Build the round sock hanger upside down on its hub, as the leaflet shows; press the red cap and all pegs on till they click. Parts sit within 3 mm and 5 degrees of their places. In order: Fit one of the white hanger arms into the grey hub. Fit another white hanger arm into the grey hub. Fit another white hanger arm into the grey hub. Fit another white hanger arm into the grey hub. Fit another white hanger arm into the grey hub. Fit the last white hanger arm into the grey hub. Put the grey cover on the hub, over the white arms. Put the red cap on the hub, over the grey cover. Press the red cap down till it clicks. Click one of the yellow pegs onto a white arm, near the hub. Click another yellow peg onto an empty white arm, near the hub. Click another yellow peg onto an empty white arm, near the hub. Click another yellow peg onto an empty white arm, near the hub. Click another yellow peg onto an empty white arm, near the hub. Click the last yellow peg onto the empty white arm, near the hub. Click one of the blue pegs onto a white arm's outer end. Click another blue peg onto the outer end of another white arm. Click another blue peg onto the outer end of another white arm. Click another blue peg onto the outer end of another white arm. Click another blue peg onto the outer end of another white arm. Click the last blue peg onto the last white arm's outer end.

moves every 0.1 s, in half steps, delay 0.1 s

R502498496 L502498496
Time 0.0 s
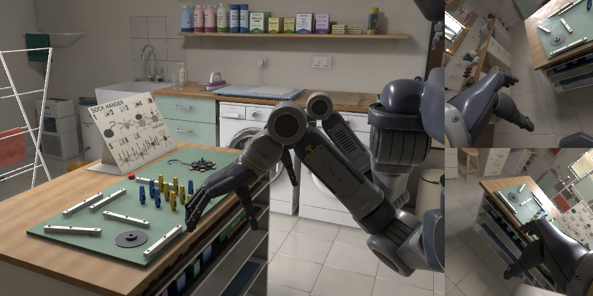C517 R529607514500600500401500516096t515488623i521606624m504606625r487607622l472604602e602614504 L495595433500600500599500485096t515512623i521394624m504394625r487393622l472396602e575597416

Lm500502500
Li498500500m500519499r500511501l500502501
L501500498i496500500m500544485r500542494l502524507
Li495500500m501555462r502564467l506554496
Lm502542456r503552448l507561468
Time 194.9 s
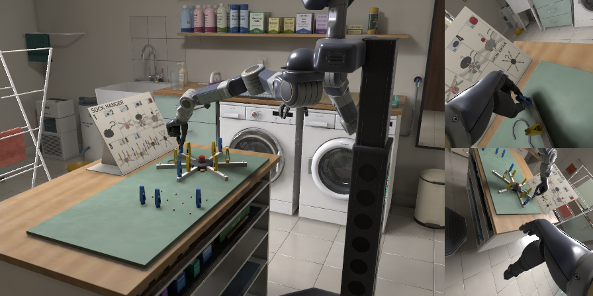C517 R581609721500600500405500468096t515488623i521606624m504606625r487607622l472604602e638610691 L451631692500600500558500419003t516466624i516442625m507455563r490457556l478458551e528555633

L504494500500504500500
L504496500500504500500
hold
L504498497t501490497i501510497r500500499
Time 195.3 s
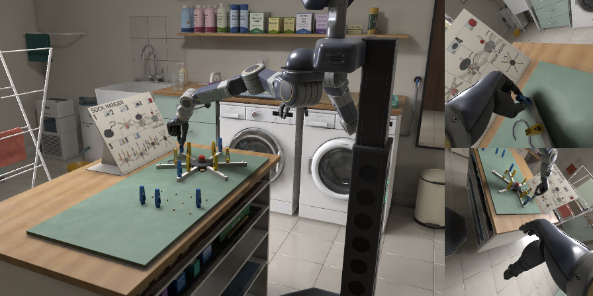C517 R581609721500600500405500468096t515488623i521606624m504606625r487607622l472604602e638610691 L452630692500600499556500417003t516466624i516442625m507455563r490457556l478458551e528555633

L502500496
L502502496
L502502496
hold
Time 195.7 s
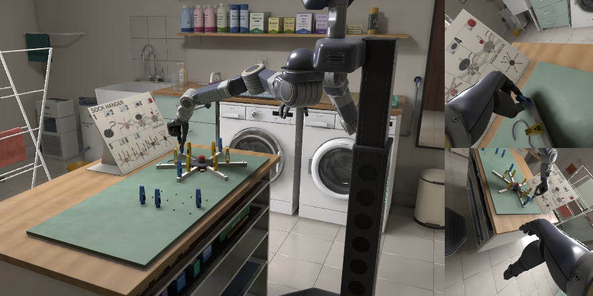C517 R581609721500600500405500468096t515488623i521606624m504606625r487607622l472604602e638610691 L452631692500600500556500417003t515466624i516442625m507455563r490457556l478458551e529555633

hold
L502502496t501495499i501505499
Lt501500500i500501500
Lt500502500i500499500
L502498496t500500499
L500486496t500501500i500499500
L499470493t500502500i499498500
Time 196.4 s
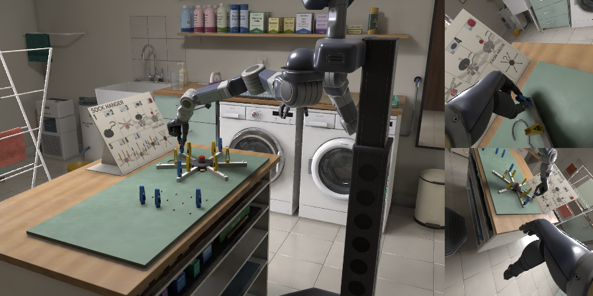C517 R581609721500600500405500468096t515488623i521606624m504606625r487607622l472604602e638610691 L452630692500600499556500417006t515468623i516440626m507455563r490457556l478458551e529555633

L498450478500492500500t500506501i499493500m500502503r500502504l500502503
L495440459500480500500t500504501m500501504r500501504l500501503e530454507
L490456426500466500500m500501508r500502507l501502506e539454507
L484478398500452500500m500499505l501501503e543472509
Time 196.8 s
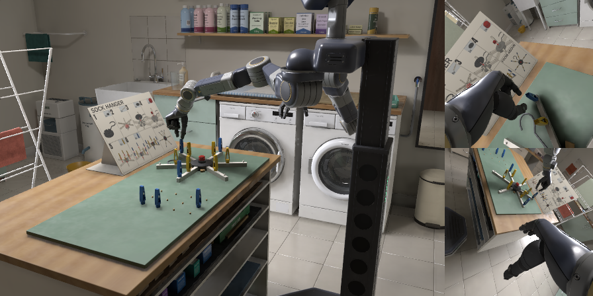C517 R581609721500600500405500468096t515488623i521606624m504606625r487607622l472604602e638610691 L451620686500600500565500424012t515472624i515434626m507456566r490458559l478459553e533548635

L479492382500444500500m500500503r500500504e541488508
L476498376500440500500m499500502r500500502l500500502e528498506
L476500371498438499500r500500502e520504504
L478498372498438499500m500500502e516512504
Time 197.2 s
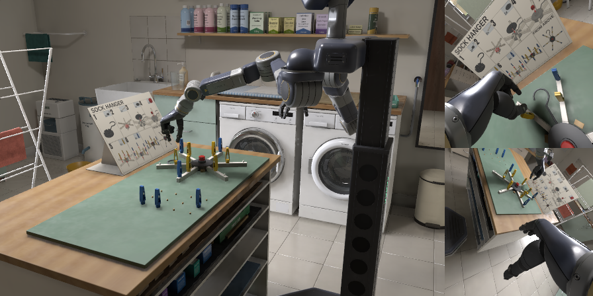C517 R581609721500600500405500468096t515488623i521606624m504606625r487607622l472604602e638610691 L446619660500600500591500458013t515473625i515433626m506456571r490459564l478460557e541543636

L478498372499438502500m500500502r500500502l500500502e507522504
L478500372499438502500m500500502e496530503
L477500370498438499500m500500502e488534501
L477500370498440499500r500501500l501501501e472534497
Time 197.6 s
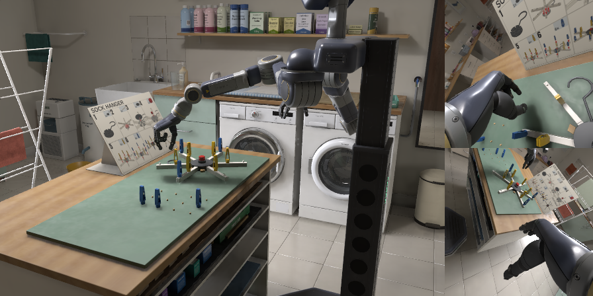C517 R581608721500600500405500468096t515488623i521606624m504606625r487607622l472604602e638610691 L441619633500600500600500504013t515473625i515433626m506457573r490459566l478460559e543547637

L478502372500440500500e469536495
L478500372500438500500e456532490
L478498372498438499500e445528484
L477500374500440500500e439532479
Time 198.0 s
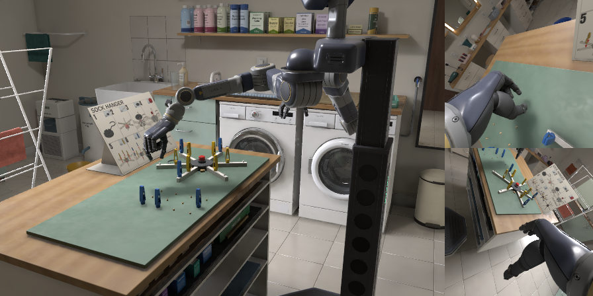C517 R581609721500600500405500468096t515488623i521606624m504606625r487607622l472604602e638610691 L436619605501600500587500549013t515473625i515433626m506457574r490460566l479461560e536553636

L478502375500440500500e435534472
L479506378500442500500e430532465
L483520396500450500500e437530464
L488532421500462500500e447528467
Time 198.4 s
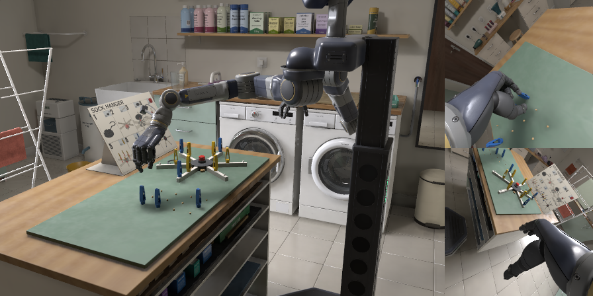C517 R581609721500600500405499468096t515488623i521606624m504606625r487607622l472604602e638609690 L431620578501600500558499582013t515473625i515433626m506457574r490460566l479461560e521560630

L493530453497478501500e468522479
L498524478497490501500e486518488
L501512494e496508495
Le501508498
